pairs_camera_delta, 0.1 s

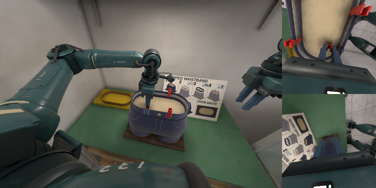R 388 33 356, -1 77 63, -21 62 -76, 32. L 36 39 466, -1 77 64, -23 62 -75, 16. Base. Head 25 40. Camera 611, 0 -77 -64

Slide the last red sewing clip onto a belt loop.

L: position x=+0 y=-2 z=-3 rotation rx=+0.0 ry=+0.0 rz=-0.1 grip=-16 | base forward=+0 left=+0 turn_left=+0.0 | head pan=-0.1 tilt=+0.0
